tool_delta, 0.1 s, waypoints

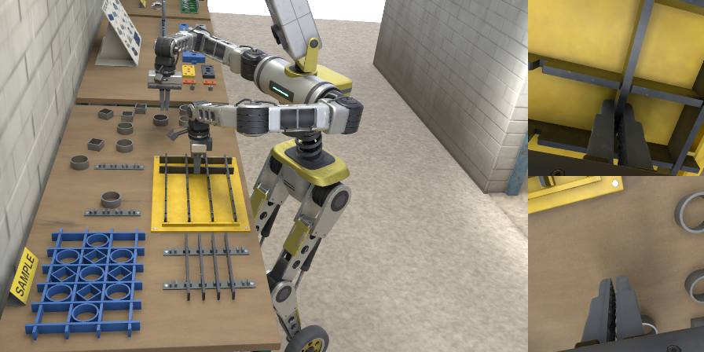R -260 823 1810, 0 100 0, -99 0 -14, 4. L -127 951 1624, 0 100 0, -14 0 99, 6. Base. Camera 975, 5 51 86, 100 -10 0

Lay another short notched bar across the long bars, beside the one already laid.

R500500500501501500503 L500500501500500500512
